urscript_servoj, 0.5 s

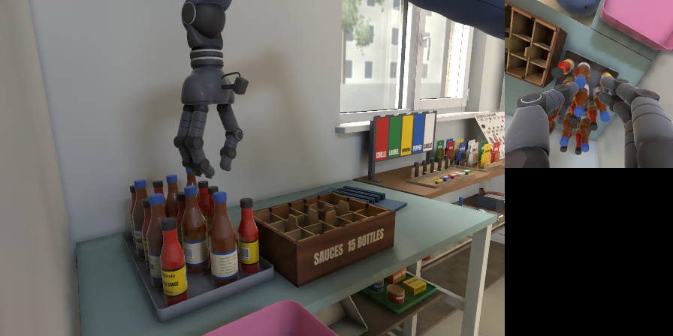R joints 124 2 -106 97 -71 32 91, 660 199 278, -1 0 -100, -9 100 0, 36, tips 0 -30 177, 15 29 178, -15 29 178. Torso joints 573. Base. Camera 206 560 387, 68 -70 -21, -72 -69 -4
servoj([2.1630, 0.0295, -1.8509, 1.6937, -1.2362, 0.5566, 1.5820])
rq_move(194)
set_thumb([0.000, -0.030, 0.177])
set_index([0.015, 0.029, 0.178])
set_middle([-0.015, 0.029, 0.178])
set_torso([0.573])
set_base([0.000, 0.000, 0.0000])

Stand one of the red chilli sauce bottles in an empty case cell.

servoj([2.1356, -0.1374, -1.8830, 1.4648, -1.2306, 0.5891, 1.5261])
rq_move(193)
set_thumb([0.000, -0.031, 0.177])
set_middle([-0.015, 0.029, 0.179])
set_torso([0.571])
